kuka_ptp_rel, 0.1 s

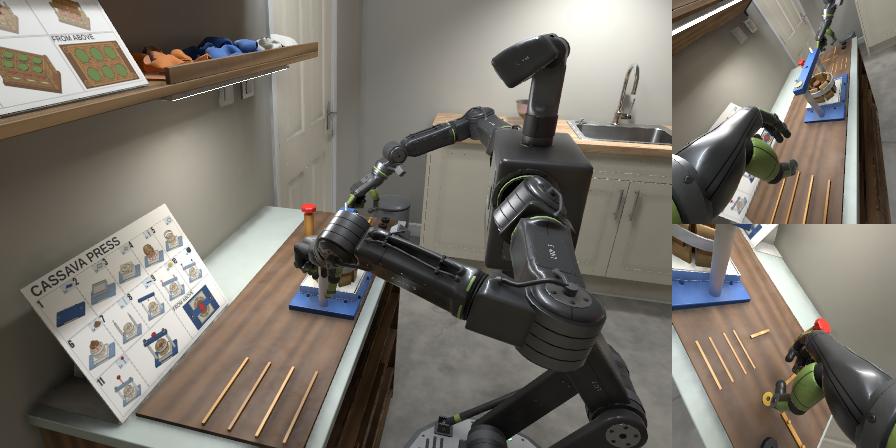R joints 100 78 -116 109 85 -37 1, 462 -333 97, 1 0 -100, 87 50 0, 18, tips 17 24 107, 17 71 108, 6 43 74, -10 40 66, -22 39 60. L joints 123 95 -115 113 124 -58 -44, 391 333 238, 15 -21 -97, -56 79 -26, 35, tips 15 -22 124, 24 -72 125, 6 -72 125, -10 -40 66, -21 -39 60. Torso joints 431. Base. Camera 164 1076 699, 24 -88 -40, -96 -27 0

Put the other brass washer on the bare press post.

R: PTP_REL {A1 -1.37, A2 0.48, A3 -0.18, A4 -1.44, A5 2.02, A6 1.53, A7 -3.29}
R: GRIP(21.4)
L: GRIP(35.7)
